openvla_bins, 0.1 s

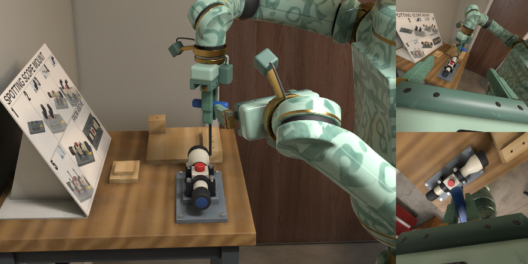R 24 -35 1392, 0 92 38, 35 -36 87, 15. L 91 -42 1015, -22 -19 96, 96 -20 18, 110. Base. Camera 666, -1 -93 -37

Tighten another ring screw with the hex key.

128 129 125 128 90 113 0 128 128 128 128 128 128 255 128 128 128
